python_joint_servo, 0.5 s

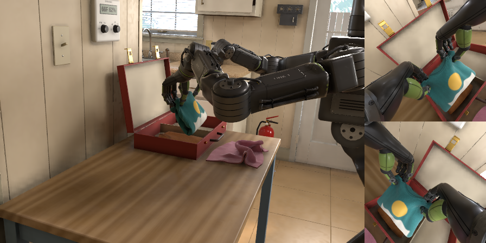R joints 72 29 -65 96 55 -70 45, 568 -32 190, 1 20 -98, 94 33 8, 7, tips 17 40 122, 21 62 125, 4 62 124, -13 58 122, -27 59 109. L joints 71 36 -63 97 60 -69 40, 567 83 187, 0 -19 -98, -94 34 -7, 6, tips 16 -39 123, 21 -60 125, 4 -60 125, -12 -55 122, -27 -57 110. Torso joints 447. Base. Camera 99 1202 461, 36 -89 -27, -92 -39 4
right.servo_j([1.265, 0.502, -1.126, 1.667, 0.961, -1.221, 0.786])
right.gripper.move(0.007)
right.move_thumb(0.017, 0.040, 0.122)
right.move_index(0.021, 0.062, 0.125)
right.move_middle(0.004, 0.062, 0.124)
right.move_ring(-0.013, 0.058, 0.122)
right.move_little(-0.027, 0.059, 0.109)
left.servo_j([1.243, 0.625, -1.094, 1.701, 1.040, -1.198, 0.698])
left.gripper.move(0.006)
left.move_thumb(0.016, -0.039, 0.123)
left.move_index(0.021, -0.060, 0.125)
left.move_middle(0.004, -0.060, 0.125)
left.move_ring(-0.012, -0.055, 0.122)
left.move_little(-0.027, -0.057, 0.110)
torso.move(0.447)
base.move(0.000, 0.000, 0.000)

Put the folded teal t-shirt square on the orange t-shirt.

right.servo_j([1.174, 0.503, -1.158, 1.671, 0.876, -1.142, 0.791])
right.gripper.move(0.000)
right.move_thumb(0.017, 0.055, 0.116)
right.move_index(0.021, 0.051, 0.122)
right.move_middle(0.004, 0.057, 0.123)
right.move_ring(-0.013, 0.057, 0.122)
left.servo_j([1.143, 0.651, -1.118, 1.720, 0.960, -1.106, 0.694])
left.gripper.move(0.000)
left.move_thumb(0.016, -0.045, 0.121)
left.move_index(0.020, -0.054, 0.124)
left.move_middle(0.004, -0.058, 0.124)
